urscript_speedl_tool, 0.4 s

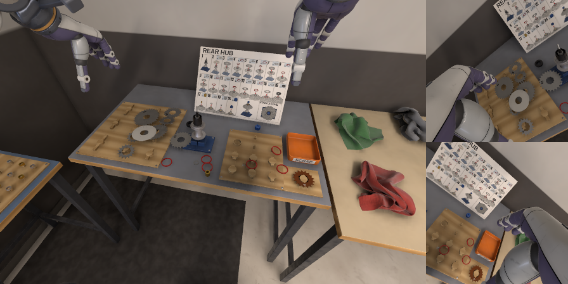R 153 160 364, 0 100 0, 23 0 97, 96, tips 15 -12 123, 21 106 124, 4 106 125, -13 107 122, -28 104 102. L -273 226 454, 0 100 0, -23 0 -97, 96, tips 15 12 123, 21 -106 124, 4 -106 125, -13 -107 122, -28 -104 102. Base. Head 13 45. Camera 596, 0 71 70, 100 0 0

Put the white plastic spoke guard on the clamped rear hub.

speedl(in_tool([0.000, 0.000, 0.000, 0.00, 0.00, 0.00]), a=5) # right
rq_move(0) # right
set_thumb([0.000, 0.000, 0.000]) # right
set_index([0.000, 0.000, 0.000]) # right
set_middle([0.000, 0.000, 0.000]) # right
set_ring([0.000, 0.000, 0.000]) # right
set_little([0.000, 0.000, 0.000]) # right
speedl(in_tool([0.000, 0.000, 0.000, 0.00, 0.00, 0.00]), a=5) # left
rq_move(0) # left
set_thumb([0.000, 0.000, 0.000]) # left
set_index([0.000, 0.000, 0.000]) # left
set_middle([0.000, 0.000, 0.000]) # left
set_ring([0.000, 0.000, 0.000]) # left
set_little([0.000, 0.000, 0.000]) # left
set_base([0.015, 0.000, 0.049])
set_head([0.00, 0.00])
